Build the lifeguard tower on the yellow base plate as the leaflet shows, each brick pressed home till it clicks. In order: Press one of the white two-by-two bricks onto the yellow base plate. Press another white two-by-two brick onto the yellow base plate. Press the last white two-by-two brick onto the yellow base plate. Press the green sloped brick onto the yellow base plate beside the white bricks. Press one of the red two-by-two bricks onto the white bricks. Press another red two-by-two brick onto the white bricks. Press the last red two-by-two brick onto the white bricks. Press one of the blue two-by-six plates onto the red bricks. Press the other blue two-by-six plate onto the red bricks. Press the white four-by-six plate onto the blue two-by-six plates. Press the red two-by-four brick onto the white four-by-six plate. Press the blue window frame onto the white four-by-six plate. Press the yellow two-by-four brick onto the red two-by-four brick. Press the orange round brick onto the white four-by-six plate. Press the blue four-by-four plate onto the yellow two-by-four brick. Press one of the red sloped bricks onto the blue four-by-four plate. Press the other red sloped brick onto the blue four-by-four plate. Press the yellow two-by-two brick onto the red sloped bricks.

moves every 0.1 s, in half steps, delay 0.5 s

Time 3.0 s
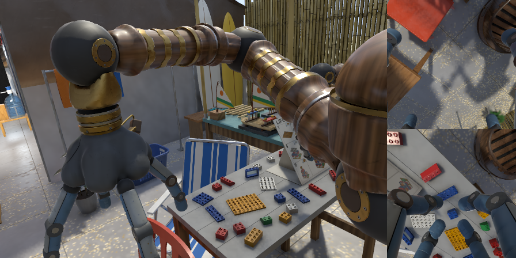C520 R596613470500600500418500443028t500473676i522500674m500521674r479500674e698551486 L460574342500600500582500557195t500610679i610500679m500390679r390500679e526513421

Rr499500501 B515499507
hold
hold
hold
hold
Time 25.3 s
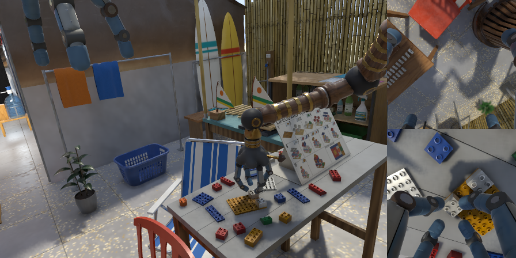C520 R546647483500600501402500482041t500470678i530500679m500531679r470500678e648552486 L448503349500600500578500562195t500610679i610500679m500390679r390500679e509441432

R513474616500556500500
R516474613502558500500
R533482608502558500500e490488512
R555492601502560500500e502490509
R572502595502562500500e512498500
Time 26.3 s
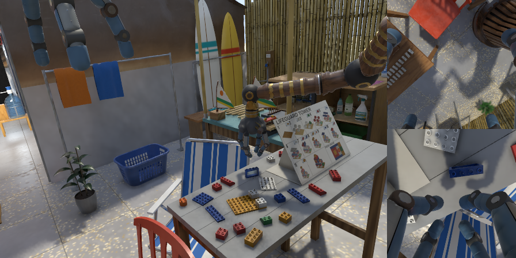C520 R562638543500600499431501572043t500469678i531500679m500531679r469500679e650547490 L448503350500600500578500562195t500610679i610500679m500390679r390500679e509441432

R603510559502552500500e518494499
R604508552502548498500e516494501
R598508544502540498500e514494503
R583508535502530500500e508492503
R563508524502522498500e501494504
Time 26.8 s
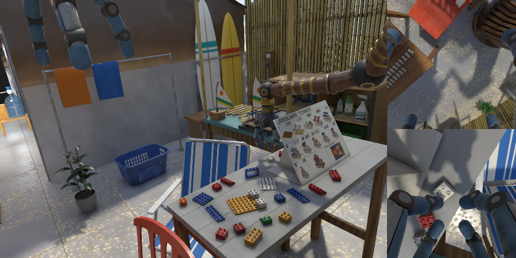C520 R588642565500600499481501598043t500469678i531500679m500531679r469500679e656547489 L448503350500600500578500562195t500610679i610500679m500390679r390500679e509440432

R540508513502514498500e495494505
R519510506502506498500e491496506
R508510501e487498506
R503508496500500500500
R501504496
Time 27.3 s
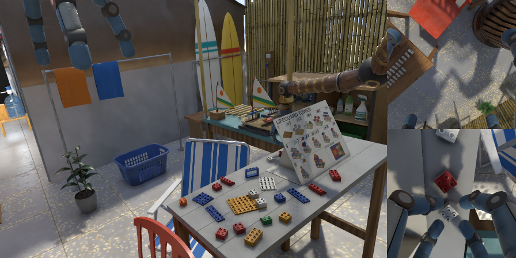C520 R613646577500600499516501599043t500469678i531500679m500531679r469500679e661546489 L448503350500600500578500562195t500610679i610500679m500390679r390500679e509440432

hold
R498498498
hold
hold
hold
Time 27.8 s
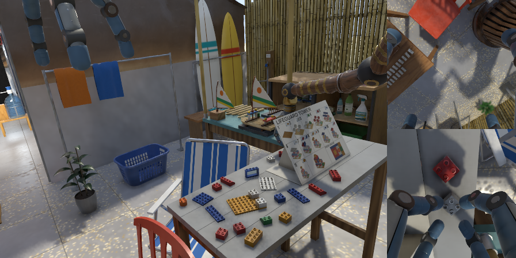C520 R615649579500600500519500598043t500469678i531500679m500531679r469500679e660546489 L448503350500600500578500562195t500610679i610500679m500390679r390500679e509440432

hold
R501510496
R499522494
R499524494
R498516498t500502500i497500500m500498500r503500500
R500510498t500508500i491500500m500492500r508500500
R501504496t500511500i487500500m500489500r512500500
Rt500511500i487500499m500488500r512500500
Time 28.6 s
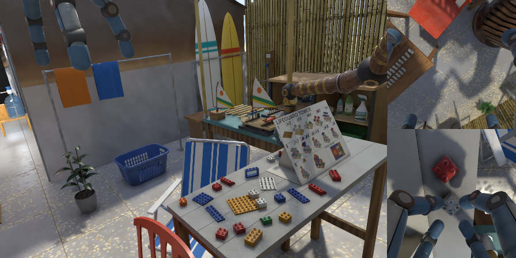C520 R615651579500600500519500598043t500469678i531500679m500531679r469500679e658547489 L448503349500600500578500562195t500610679i610500679m500390679r390500679e509440432

Rt500511500i495500499m500488500
Rt500507495i487500492m500488493r513500492
Rt500516489i474500483m500475483r525500483
Rt500523483i464500475m500465474r535500474
R498498498t500522485i466501477m500467477r534501477
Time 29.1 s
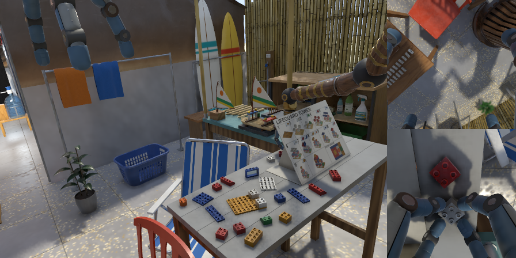C520 R615655579500600500519500598029t500477679i524500680m500525679r476500680e656547489 L448503350500600500578500562195t500610679i610500679m500390679r390500679e509440432

Rm500468478r533501478
hold
Rt500521487
hold
hold
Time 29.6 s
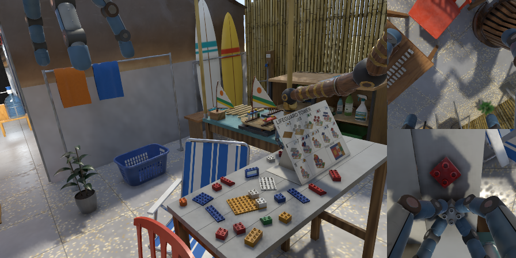C520 R615655579500600500519500598025t500478678i522499679m500523679r477499679e656547489 L448503350500600500578500562195t500610679i610500679m500390679r390500679e509441432

R501484496
R495468493
R475460479
R452460465500496500500e509504494
R428464448500492500500e501510492
R410468437500492500500e491512492
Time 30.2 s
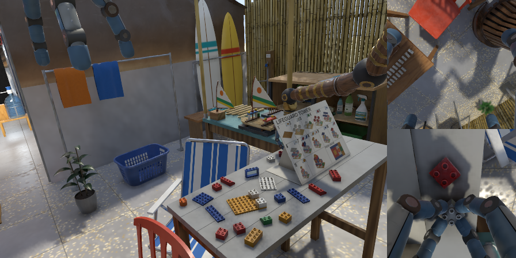C520 R615654579500600500519500598025t500478678i522500679m500523679r477500679e657547489 L448503350500600500578500562195t500610679i610500679m500390679r390500679e509440432

R400474433498492500500e479514492
R402476433498490500500e472512499
R401482431498488500500e467512500
R401484431500488500500e463510501
R403490429500488500500e457510502
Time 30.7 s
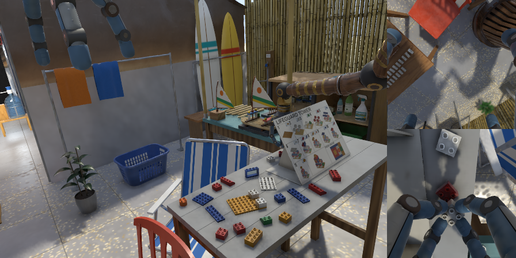C520 R600644568500600501515499599025t500478678i522500679m500523678r477500679e661550485 L448503349500600500578500562195t500610679i610500679m500390679r390500679e508441432

R403494427500488500500e453508502
R407498422498488500500e453510500
R411500419498488502500e456514496
R418502412500488502500e461518489
R428502405500488500500e464518485
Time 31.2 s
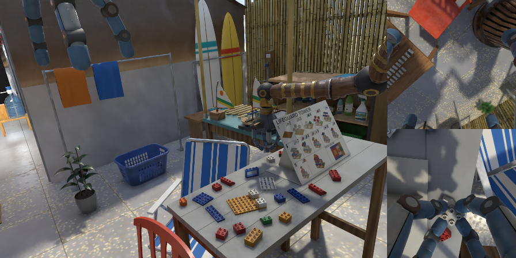C520 R573640550500600501504499600025t500478678i522500679m500523678r477500679e653554484 L448503350500600500578500562195t500610679i610500679m500390679r390500679e509441432

R437506397500488500500e469520482
R444508394500488502500e473522479
R451512391500488502500e474524473
R455514390500490500500e474524473
R460516387498490500500e473524471
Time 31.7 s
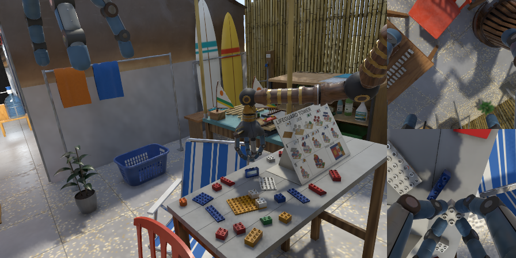C520 R550640527500600500493500600025t500478678i522500679m500523678r477500679e643559481 L448503350500600500578500562195t500610679i610500679m500390679r390500679e509441432

R463518390498490500500e475524471
R467518402500492500500e474520473
R474516418500494500500e476518477
R483512440e482512485
R487512459498498502500
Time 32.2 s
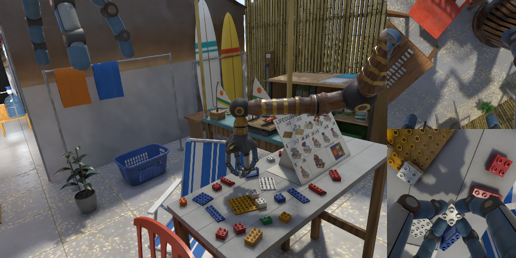C520 R536644497500600500482500598025t500478678i522500679m500523678r477500679e638566473 L448503349500600500578500562195t500610679i610500679m500390679r390500679e509441432

R494512479
R499512492
R500510498
R502506498
R502502498
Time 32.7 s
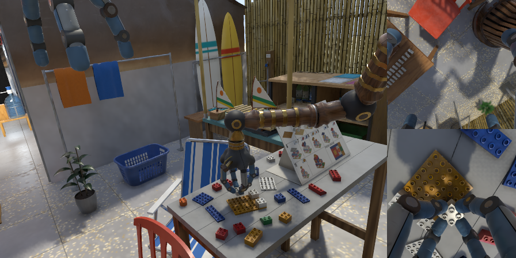C520 R530649477500600500477500597025t500478678i522500679m500523678r477500679e634570466 L448503349500600500578500562195t500610679i610500679m500390679r390500679e509441432

hold
hold
hold
hold
hold
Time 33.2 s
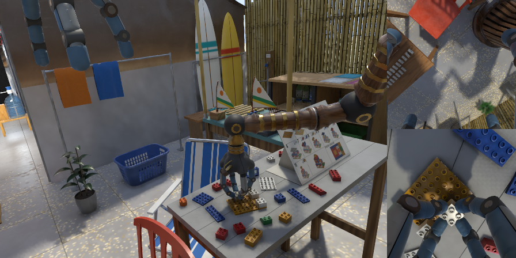C520 R529651476500600499477500597025t500478678i522500679m500523678r477500679e633571465 L448503349500600500578500562195t500610679i610500679m500390679r390500679e509441432

R502498498502500498500
Ri467500478m500467477r533500478
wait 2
R502500500500500502500
R504502501499500504500
R504504499
R502508498
R500510498
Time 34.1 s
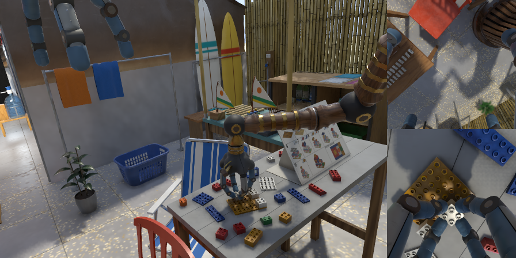C520 R530651476500600500477500597025t500478678i522499679m500523678r477499678e633571465 L448503349500600500578500562195t500610679i610500679m500390679r390500679e509441432

R500510498
R500516498i468501479r533500478
R500518498
hold
Ri467501478m500468479
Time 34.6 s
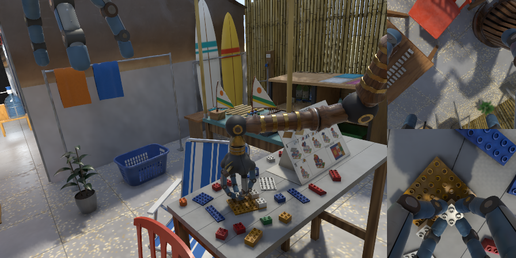C520 R530653477499600500477500597025t500478678i522499678m500523678r477499679e634571465 L448503349500600500578500562195t500610679i610500679m500390679r390500679e509441432

hold
hold
R502504498
R502498498t500516491i474500485m500475485r526501485
R502498498t500506497i491500496m500491496r509500496
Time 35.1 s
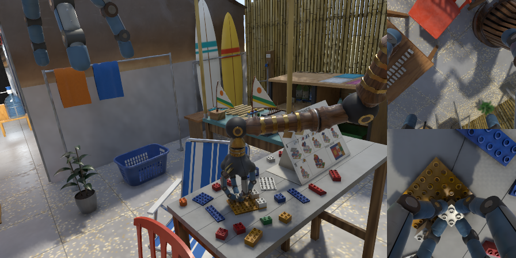C520 R530654476499600500477500597025t500478678i521500678m500523678r477499678e634572464 L448503349500600500578500562195t500610679i610500679m500390679r390500679e509441432

R502496498t500499500i500500499m500501500r499500500
Rt500499500i501500500
R500494498t500498499i501500499m500501499r499500499
R500490498t500498499i501500499m500501499r499500499
R500484500t500496500i505500500m500504500r496500500
R502476500t500495501i507500500m500505500r495500500e497490514
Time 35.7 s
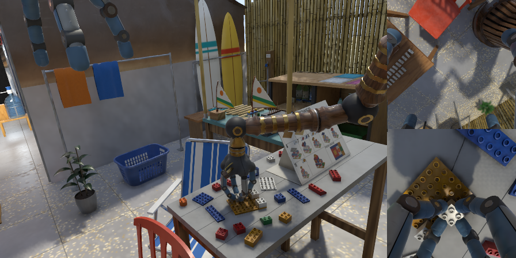C520 R530654476499600500477500597027t500477678i523500679m500524679r476499679e634572464 L448503349500600500578500562195t500610679i610500679m500390679r390500679e509441432

R504470503t500500502i500500501m500499501r501501501
R514468525t500501500i496500499m500496499r504501499
R525468553t500509496i484500494m500485494r515501494
R538474580t500502500i498500500m500498500r502500500
R545486598t500506498i493500497m500493497r508500497e523472539
